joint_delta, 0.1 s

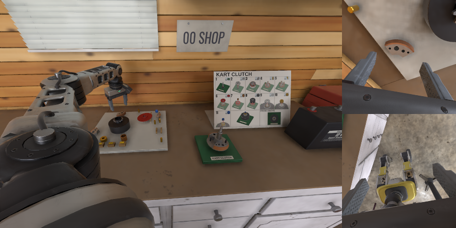R joints 137 27 -84 87 -46 116 -107, 326 -104 433, 0 0 -100, 0 -100 0, 110. L joints 76 87 -79 46 83 -82 -120, 285 757 82, -3 17 -98, -98 -18 0, 75. Torso joints 450. Base. Head 50 33. Camera 97 68 444, 54 64 -54, 77 -64 0

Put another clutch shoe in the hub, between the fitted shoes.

L494499497500505506502500 B500500500
